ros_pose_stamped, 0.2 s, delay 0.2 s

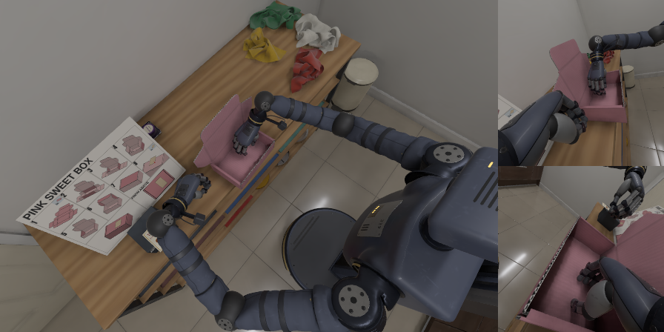R 608 -5 877, 1 0 -100, 4 100 0, 36, tips 14 22 124, 21 72 125, 4 73 125, -12 75 122, -27 77 110. L 588 237 980, -9 -37 -92, -57 78 -26, 0, tips 15 -46 121, 21 -54 124, 4 -53 123, -12 -57 122, -27 -59 109. Base. Camera 310 287 1749, 26 -25 -93, -76 -65 -4
right_pose: {position: {x: 0.6075, y: -0.0047, z: 0.8773}, orientation: {x: 0.018, y: 1.000, z: 0.002, w: 0.006}}
right_gripper: {position: 0.0359}
right_thumb: {thumb_x: 0.0139, thumb_y: 0.0220, thumb_z: 0.1238}
right_index: {index_x: 0.0207, index_y: 0.0724, index_z: 0.1251}
right_middle: {middle_x: 0.0040, middle_y: 0.0735, middle_z: 0.1247}
right_ring: {ring_x: -0.0124, ring_y: 0.0752, ring_z: 0.1217}
right_little: {little_x: -0.0271, little_y: 0.0768, little_z: 0.1096}
left_pose: {position: {x: 0.5880, y: 0.2372, z: 0.9805}, orientation: {x: 0.288, y: -0.938, z: 0.167, w: 0.098}}
left_gripper: {position: 0.0000}
left_thumb: {thumb_x: 0.0152, thumb_y: -0.0456, thumb_z: 0.1211}
left_index: {index_x: 0.0212, index_y: -0.0540, index_z: 0.1242}
left_middle: {middle_x: 0.0039, middle_y: -0.0527, middle_z: 0.1235}
left_ring: {ring_x: -0.0120, ring_y: -0.0568, ring_z: 0.1217}
left_little: {little_x: -0.0275, little_y: -0.0588, little_z: 0.1089}
base: {forward: 0.0000, left: 0.0000, turn_left: 0.000}

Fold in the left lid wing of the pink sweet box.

right_pose: {position: {x: 0.6074, y: -0.0075, z: 0.8621}, orientation: {x: 0.018, y: 1.000, z: -0.004, w: 0.001}}
right_gripper: {position: 0.0379}
right_thumb: {thumb_x: 0.0148, thumb_y: 0.0210, thumb_z: 0.1243}
right_index: {index_x: 0.0212, index_y: 0.0732, index_z: 0.1257}
right_middle: {middle_x: 0.0040, middle_y: 0.0737, middle_z: 0.1247}
right_little: {little_x: -0.0271, little_y: 0.0769, little_z: 0.1096}
left_pose: {position: {x: 0.6046, y: 0.2430, z: 0.9830}, orientation: {x: 0.389, y: -0.877, z: 0.242, w: 0.143}}
left_gripper: {position: 0.0033}
left_thumb: {thumb_x: 0.0153, thumb_y: -0.0377, thumb_z: 0.1245}
left_index: {index_x: 0.0210, index_y: -0.0560, index_z: 0.1253}
left_middle: {middle_x: 0.0039, middle_y: -0.0564, middle_z: 0.1255}
left_ring: {ring_x: -0.0120, ring_y: -0.0571, ring_z: 0.1216}
left_little: {little_x: -0.0276, little_y: -0.0587, little_z: 0.1089}
